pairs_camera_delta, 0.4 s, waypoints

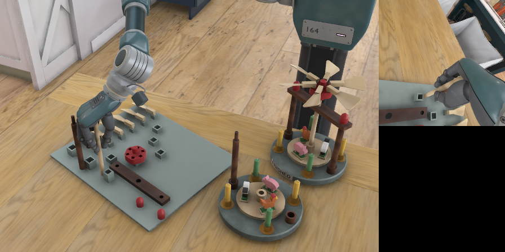R -222 47 1157, -2 80 60, -92 22 -32, 5, tips 15 33 124, 24 52 126, 7 54 126, -10 40 66, -21 39 60. Base. Camera 869, 0 -79 -62

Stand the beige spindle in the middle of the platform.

position x=+40 y=-47 z=-50 rotation rx=+0.0 ry=-7.9 rz=-6.4 grip=-5 thumb thumb_x=+1 thumb_y=+7 thumb_z=-2 index index_x=+0 index_y=-2 index_z=-2 middle middle_x=+0 middle_y=-3 middle_z=-2 ring ring_x=+0 ring_y=+0 ring_z=-5 little little_x=+1 little_y=+0 little_z=-5 | base forward=+0 left=+0 turn_left=+0.0
